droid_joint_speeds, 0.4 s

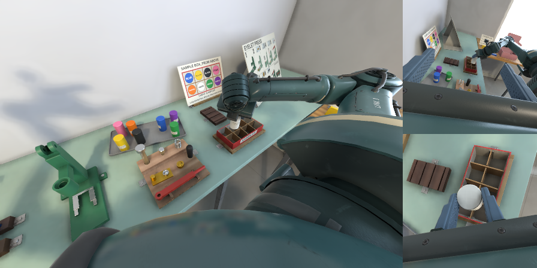R joints 84 82 -85 138 52 -107 -68, 361 -412 146, 31 -55 -77, -88 -48 -1, 37. L joints 69 36 -22 80 -51 82 -38, 500 149 431, -2 -100 -7, -100 2 7, 110. Torso joints 393. Base. Head -36 45. Camera 95 -48 467, 57 -42 -70, -59 -81 0

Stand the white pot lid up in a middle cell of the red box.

[-0.16, 0.28, -0.10, 0.04, -0.17, 0.22, 0.03, 0.69, 0.00, 0.00, 0.00, 0.01, 0.00, 0.00, 0.00, 0.00, 0.000, 0.000, 0.000, 0.000, 0.00, 0.00]
